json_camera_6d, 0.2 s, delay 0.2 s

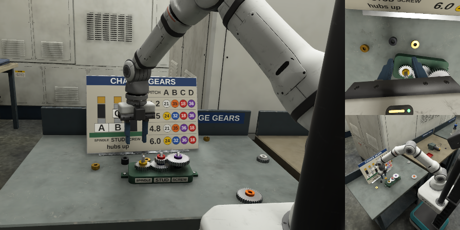R -119 79 945, -5 96 27, 93 -6 37, 44. Base. Camera 1306, 6 -96 -28
{"arm": {"position": [-0.119, 0.079, 0.945], "rotation": [-0.371, -0.269, 0.889, 0.927, -0.057, 0.370], "gripper": 0.044}, "base": [0.000, 0.000, 0.000]}

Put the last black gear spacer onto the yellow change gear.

{"arm": {"position": [-0.161, 0.111, 0.979], "rotation": [-0.375, -0.272, 0.886, 0.925, -0.056, 0.375], "gripper": 0.044}, "base": [0.000, 0.000, 0.000]}
